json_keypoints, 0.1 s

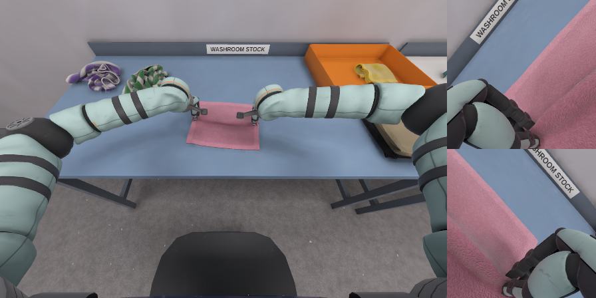R 586 -122 829, 0 0 -100, 99 -10 0, 1, tips 14 29 105, 18 41 105, 2 43 104. L 613 109 829, 0 -1 -100, -99 10 0, 0, tips 12 -28 105, 18 -41 105, 3 -40 106. Base. Head 0 46. Camera 185 0 1273, 52 0 -85, 0 -100 0
{"right": {"points": [585.6, -121.7, 948.8, 575.8, -120.6, 828.8, 596.4, -122.7, 828.9], "thumb": [13.6, 28.7, 105.0], "index": [17.7, 41.2, 105.1], "middle": [2.4, 42.6, 104.3]}, "left": {"points": [612.3, 109.4, 949.5, 602.8, 109.7, 829.4, 622.7, 107.7, 829.5], "thumb": [12.0, -28.4, 104.8], "index": [18.0, -41.3, 105.1], "middle": [3.2, -40.0, 105.6]}, "base": [0.0, 0.0, 0.000], "head": [-0.001, 0.801]}

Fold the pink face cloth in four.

{"right": {"points": [584.6, -121.6, 966.2, 575.1, -120.6, 846.2, 595.0, -122.6, 846.2], "thumb": [18.6, 69.3, 80.2], "index": [14.5, 15.8, 89.1], "middle": [4.2, 31.1, 97.7]}, "left": {"points": [610.3, 109.4, 967.0, 600.8, 109.8, 847.0, 620.7, 107.7, 847.1], "thumb": [18.0, -69.4, 80.7], "index": [14.3, -16.6, 90.0], "middle": [4.9, -26.3, 97.1]}}
